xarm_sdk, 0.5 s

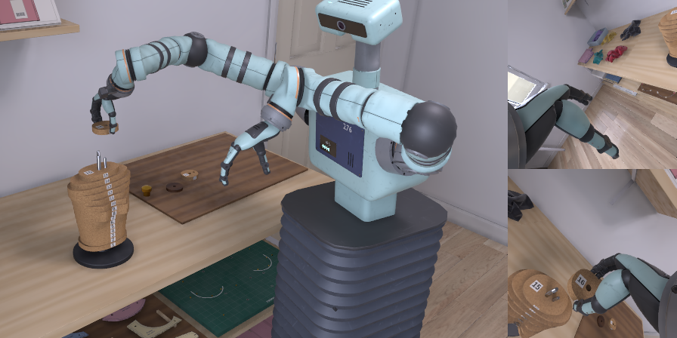R 577 -333 1117, 1 0 -100, 27 -96 1, 50, tips 13 7 105, 17 70 105, 3 70 105. L 431 119 1155, 0 0 -100, -100 0 0, 81, tips 13 10 103, 18 -89 104, 3 -90 105. Base. Camera 984 1028 1668, -48 -77 -42, -86 51 6
right.set_servo_cartesian([576.9, -333.3, 1116.5, 179.7, -0.4, 15.9])
right.set_gripper_position(529)
right.move_thumb(12.9, 7.4, 104.5)
right.move_index(17.5, 70.1, 105.3)
right.move_middle(3.3, 70.2, 105.1)
left.set_servo_cartesian([431.1, 119.1, 1155.3, -179.9, 0.0, -90.0])
left.set_gripper_position(850)
left.move_thumb(12.8, 10.3, 103.3)
left.move_index(17.8, -89.1, 104.2)
left.move_middle(3.4, -89.6, 105.2)
base.move(0.0, 0.0, 0.0)

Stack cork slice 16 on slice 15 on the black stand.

right.set_servo_cartesian([587.0, -319.1, 1117.1, 179.8, -0.8, 16.0])
right.set_gripper_position(375)
right.move_thumb(14.4, 27.2, 102.4)
right.move_index(17.8, 57.7, 104.1)
right.move_middle(3.4, 63.7, 104.0)
left.set_servo_cartesian([431.0, 118.7, 1155.7, -180.0, 0.0, -90.0])
base.move(0.1, 0.0, 0.0)
